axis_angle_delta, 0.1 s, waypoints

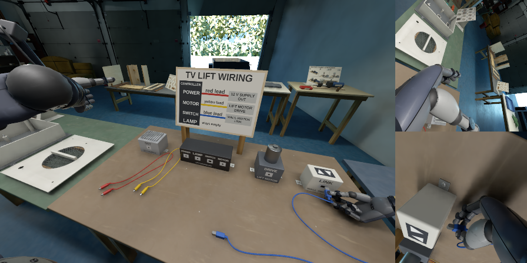R 590 -353 49, 29 95 -10, 1 -11 -99, 5, tips 10 38 123, 26 56 124, 6 61 125, -10 43 56, -22 41 51. L 452 469 416, 99 10 -11, 13 -91 40, 96, tips 15 12 123, 21 -106 124, 4 -106 125, -13 -107 122, -28 -104 102. Base. Head 19 32. Camera 135 28 525, 80 27 -53, 32 -95 0

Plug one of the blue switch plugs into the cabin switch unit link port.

right position: 0.7 0.1 -0.1; rotation: -0.55 -0.08 0.83 0.2; gripper: 0.0; thumb: 1.4 4.1 -2.6; index: -0.6 -1.8 -0.9; middle: -0.2 -2.5 -1.5; ring: 0.0 -0.1 0.0; little: 0.0 0.0 0.0
left position: 0.0 -0.1 -0.1
base: 0.0 0.0 0.0
